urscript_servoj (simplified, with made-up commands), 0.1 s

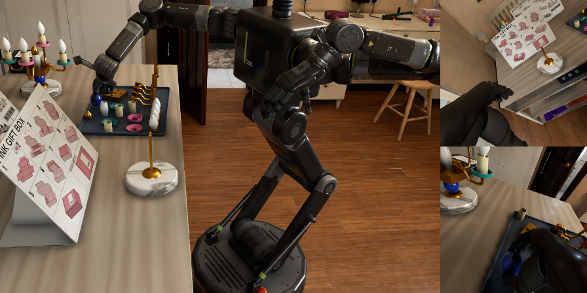R joints 92 54 -117 86 62 -93 168, 470 -488 919, 29 -19 -94, -55 -84 0, 35, tips 16 22 124, 24 72 125, 6 72 125, -10 40 61, -21 40 55. L joints 68 121 -38 140 117 -64 9, 236 340 1184, 0 0 -100, -94 34 0, 96, tips 15 12 123, 21 -106 124, 4 -106 125, -13 -107 122, -28 -104 102. Torso joints 354. Base. Camera 906 1029 1652, -48 -70 -52, -84 54 5
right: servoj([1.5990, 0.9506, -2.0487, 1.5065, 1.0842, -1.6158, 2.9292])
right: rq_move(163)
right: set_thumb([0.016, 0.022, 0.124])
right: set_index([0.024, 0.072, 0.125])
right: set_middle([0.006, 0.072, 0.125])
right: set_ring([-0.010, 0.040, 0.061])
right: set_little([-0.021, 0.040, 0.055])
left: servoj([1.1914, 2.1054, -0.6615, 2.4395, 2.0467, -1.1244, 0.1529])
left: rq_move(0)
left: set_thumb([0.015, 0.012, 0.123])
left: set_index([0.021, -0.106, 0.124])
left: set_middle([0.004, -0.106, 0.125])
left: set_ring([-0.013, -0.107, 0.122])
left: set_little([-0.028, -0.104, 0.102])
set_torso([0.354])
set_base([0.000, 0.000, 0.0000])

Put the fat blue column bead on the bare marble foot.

right: servoj([1.6779, 0.9756, -2.0171, 1.6159, 1.0869, -1.7044, 2.8849])
right: rq_move(202)
right: set_thumb([0.017, 0.041, 0.119])
right: set_index([0.022, 0.062, 0.123])
right: set_middle([0.006, 0.062, 0.122])
right: set_ring([-0.010, 0.041, 0.058])
right: set_little([-0.021, 0.039, 0.054])
left: servoj([1.1918, 2.1058, -0.6625, 2.4395, 2.0468, -1.1240, 0.1522])
